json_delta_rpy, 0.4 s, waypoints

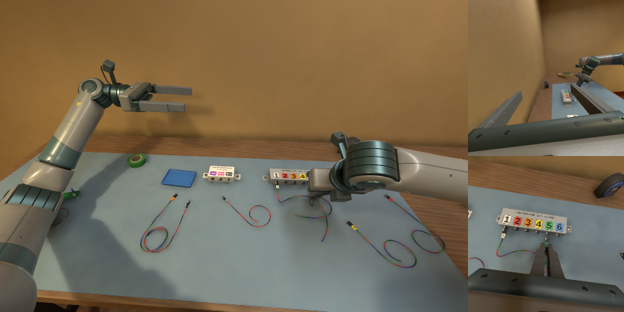R 564 -142 21, 49 7 -87, 14 -99 0, 7. L 670 285 234, 24 -97 -7, -97 -24 4, 128. Camera 139 19 467, 76 16 -62, 21 -98 0

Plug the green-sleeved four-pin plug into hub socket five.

{"right": {"position": {"x": 6.6, "y": 0.3, "z": 0.4}, "rotation": {"roll": 0.0, "pitch": -0.1, "yaw": 0.0}, "grip": 0.00}, "left": {"position": {"x": -0.1, "y": 0.0, "z": 0.1}, "rotation": {"roll": 0.1, "pitch": -0.1, "yaw": 0.0}}}
